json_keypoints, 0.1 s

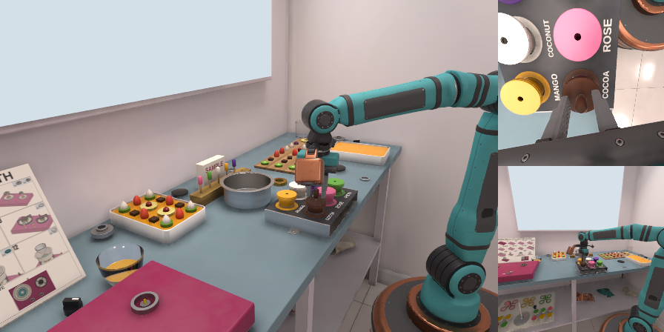R 351 408 107, 0 0 -100, -91 -42 0, 32. Base. Camera -202 1181 524, 69 -64 -33, -68 -73 -2
{"arm": {"points": [351.0, 408.2, 227.2, 374.2, 419.4, 107.1, 327.2, 397.4, 107.2]}, "base": [0.0, 0.0, 0.000]}

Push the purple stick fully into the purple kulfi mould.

{"arm": {"points": [351.8, 408.2, 246.2, 374.9, 419.4, 126.1, 328.0, 397.2, 126.3]}, "base": [0.0, -0.2, 0.000]}
